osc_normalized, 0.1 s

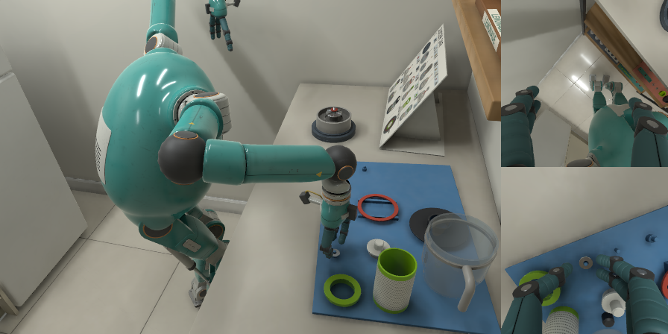R 225 -584 49, -1 0 -100, 80 59 -1, 34, tips 0 -26 146, 12 25 147, -12 25 147. L 287 236 278, 0 0 -100, 0 -100 0, 126, tips 0 75 145, 12 -74 147, -12 -74 147. Base. Camera -142 -1112 767, 27 75 -60, 91 -40 -9

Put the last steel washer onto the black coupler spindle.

[0.005, -0.013, -0.032, 0.000, 0.000, 0.000, 0.46, 0.000, 0.000, 0.000, 0.000, 0.000, 0.000, 0.000, 0.000, 0.000, 0.000, 0.000, 0.000, 0.000, 0.000, 0.000, -1.00, 0.000, 0.000, 0.000, 0.000, 0.000, 0.000, 0.000, 0.000, 0.000, 0.000, 0.000, 0.000]
